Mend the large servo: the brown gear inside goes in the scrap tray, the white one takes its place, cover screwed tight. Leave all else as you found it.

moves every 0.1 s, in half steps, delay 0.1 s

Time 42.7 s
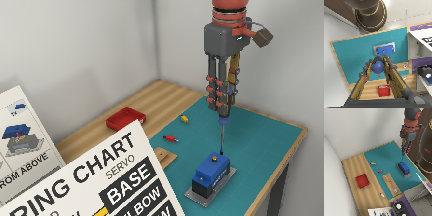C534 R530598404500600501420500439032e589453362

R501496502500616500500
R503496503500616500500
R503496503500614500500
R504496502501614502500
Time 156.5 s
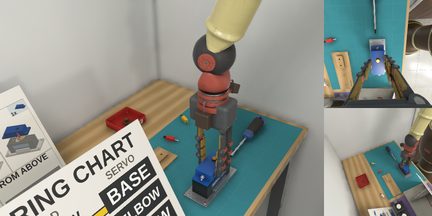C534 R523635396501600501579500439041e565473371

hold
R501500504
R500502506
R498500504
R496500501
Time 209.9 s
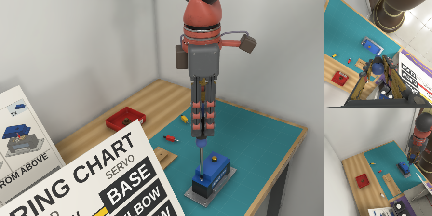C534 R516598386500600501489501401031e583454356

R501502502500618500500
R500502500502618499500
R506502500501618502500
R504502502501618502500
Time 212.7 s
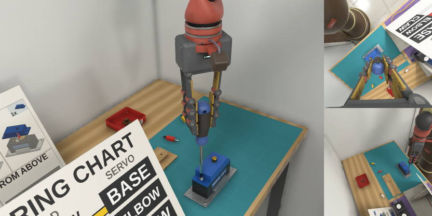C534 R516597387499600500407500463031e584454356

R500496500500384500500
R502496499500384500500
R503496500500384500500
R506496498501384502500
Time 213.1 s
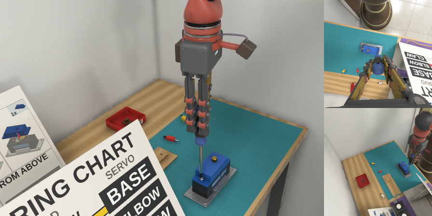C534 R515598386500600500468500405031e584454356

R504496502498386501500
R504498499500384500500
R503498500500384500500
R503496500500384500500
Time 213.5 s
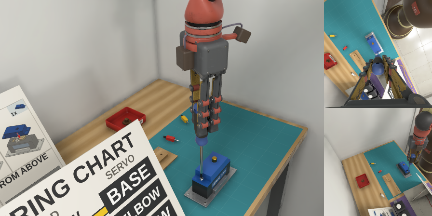C534 R516598386500600500552500415031e584454356

R505496503498384501500
R508496501500384503500
R508498501500392503500
R501500502500432500500
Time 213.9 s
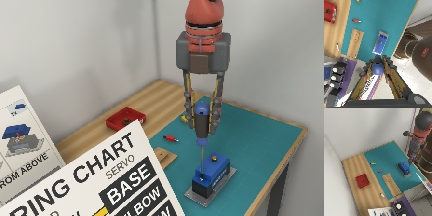C534 R516598386500600500599500485031e584454356

R501506502500484500500
R500506500500544500500
R503500500500592500500
R503502500500614500500
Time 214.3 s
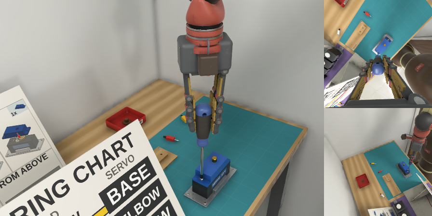C534 R516598386500600500600500501031e583454357

R502500499500618500500
R502500499500618500500
R500502500500618500500
R500502500500618500500
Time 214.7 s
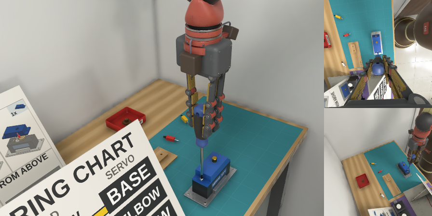C534 R516599386500600501566500425031e583454356

R503500503498618501500
R504500502500618503500
R503502500501618502500
R503500500501616502500
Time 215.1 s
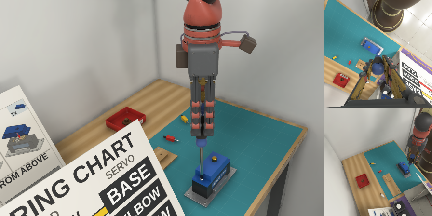C534 R516599387500600500485500401031e583454357

R503500500501618502500
R504500502501618502500
R504500502501618502500
R504500502501618502500
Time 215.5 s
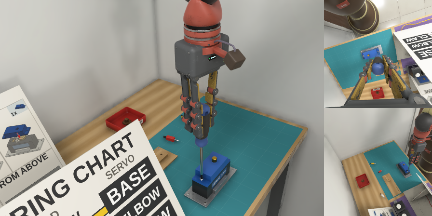C534 R516599386500600500415500447031e583454357

R504500502501618502500
R504500502501618502500
R504500502501618502500
R506500500501618502500
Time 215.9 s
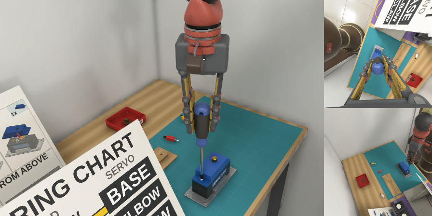C534 R516599387500600500405500531031e583454357

R505500503500618500500
R505500503500618500500
R503500500502610499500
R504496499503570500500
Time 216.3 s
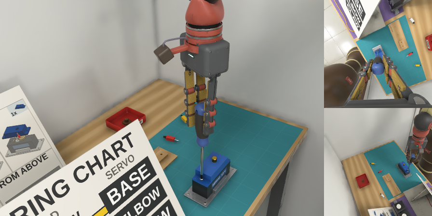C534 R516599387499600499463501593031e583454357

R504490499503518500500
R503490503500456500500
R501492502500408500500
R500496500500390500500
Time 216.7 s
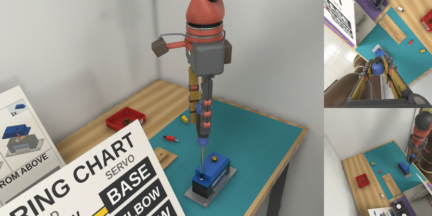C534 R516598387500600500478500598031e584454357

R500496500500386500500
R503496500498384501500
R503496500498384501500
R504496502498384501500
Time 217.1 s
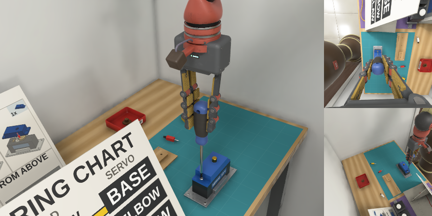C534 R516598387500600500412500548031e584454357

R502496499500384500500
R500498500500384500500
R502498499500384500500
R503496500498384501500
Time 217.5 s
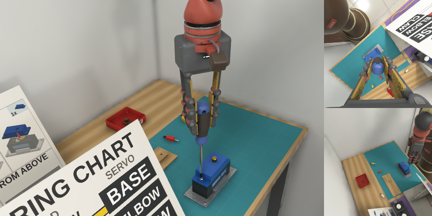C534 R515598387500600500407500463031e583454357

R507496499500384503500
R506496498501386502500
R502496499500384500500
R502496499500384500500
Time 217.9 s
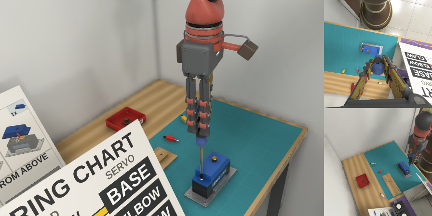C534 R516598386499600500468500405031e584454356

R503498500500384500500
R503496500500384500500
R504496502498384501500
R506496500498384501500
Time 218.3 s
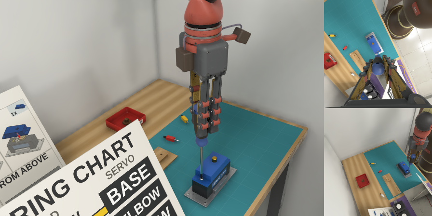C534 R516598386500600500552500415031e584454356

R507496499501384502500
R506496500501384502500
R503496500500392500500
R503496500500434500500
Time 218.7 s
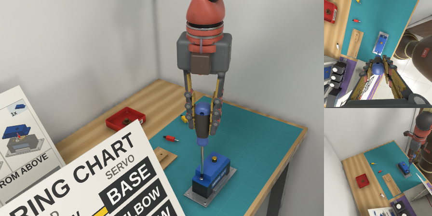C534 R516598386499600501599501485031e584454356

R501496502500476500500
hold
hold
R503502500
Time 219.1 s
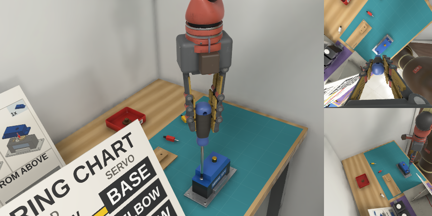C534 R516598386500600501599500516031e584454356

R504508502498508501500
R504506502498548501500
R503502500500592500500
R500500497502612499500
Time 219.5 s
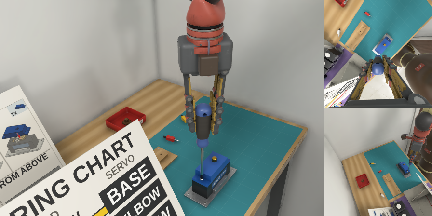C534 R516599386499600500600501501031e584454357

R503500500500616500500
R502502499500616500500
R504502502498618501500
R503500503498618501500
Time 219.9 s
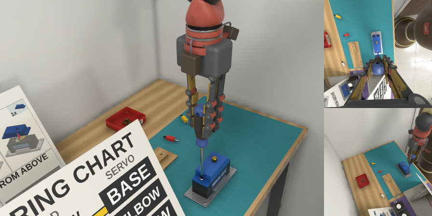C534 R516599386500600501566501425031e583454356

R503500503498618501500
R500500500500616500500
R501500502500616500500
R503500500501618502500
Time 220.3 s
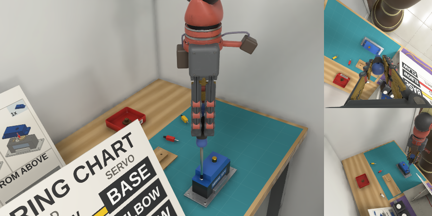C534 R516599387500600500485500401031e583455357

R503500500501618502500
R503500500501616502500
R501500504500618500500
R504500502501618502500
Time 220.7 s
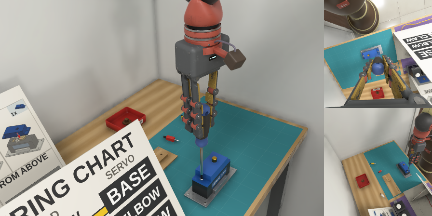C534 R516599387500600500415500447031e583455357

R504500502501618502500
R505500503501616502500
R504500502501616502500
R504500499503616500500
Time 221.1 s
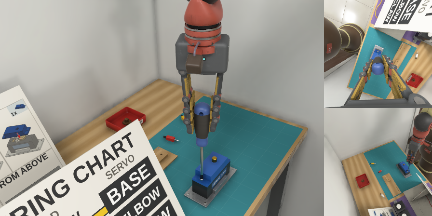C534 R516599387500600499405500532031e583455357

R504500499503618500500
R501500502502618499500
R504500502500608500500
R506496500501568502500
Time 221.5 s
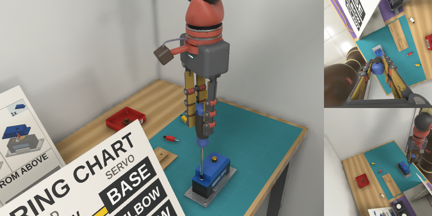C534 R516599387500600500464500593031e583455357

R506490500501518502500
R502490499503456500500
R500492500502408499500
R501496502500388500500
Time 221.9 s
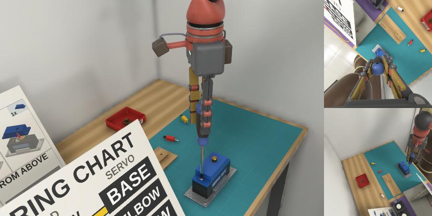C534 R516598387499600500478500598031e584454356

R503496503498386501500
R504496502498386501500
R502496499500384500500
R500496500500384500500
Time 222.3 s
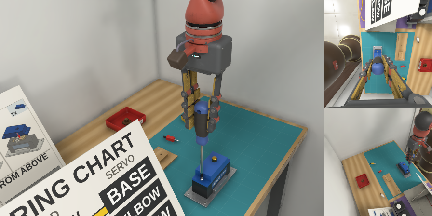C534 R516598387499600500412500548031e584454357

R502496499500384500500
R503496500498384501500
R503498500498384501500
R502498499500384500500
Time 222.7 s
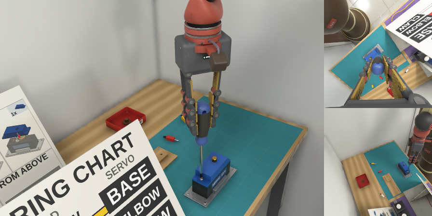C534 R516598387500600500407500463031e584454356

R502496499500384500500
R502496499500384500500
R504496502498384501500
R508496501500384503500
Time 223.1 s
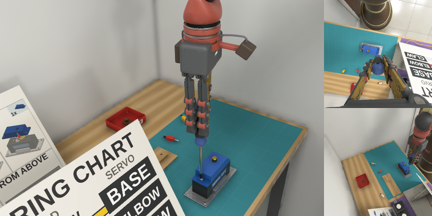C534 R515598386500600500468500405031e583454356

R506496498501384502500
R504496499501384502500
R503496500500384500500
R503498500500386500500
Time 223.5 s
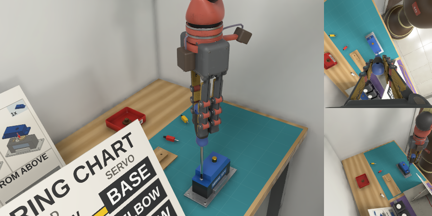C534 R516598386499600500552501415031e584454356

R503498500500384500500
R503496500500384500500
R504496505498392501500
R505502503498432501500
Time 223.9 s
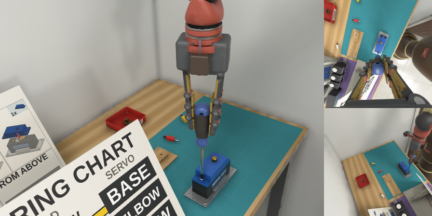C534 R516598386500600500599500485031e584454356

R503506500500484500500
R503504497501544502500
R503500500500592500500
R503500500500614500500
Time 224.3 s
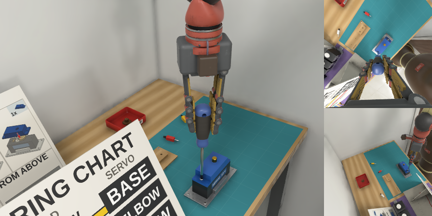C534 R516599386500600500600500501031e583454356

R502500499500618500500
R500500500500618500500
R500500500500618500500
R503500503498618501500
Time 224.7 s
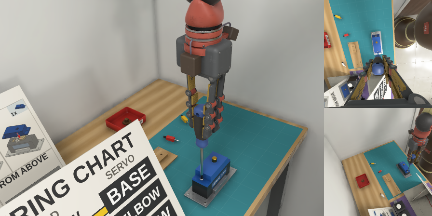C534 R516599386500600501566500425031e583454356

R504500502500618503500
R503500500501618502500
R501500502500618500500
R500500503500616500500
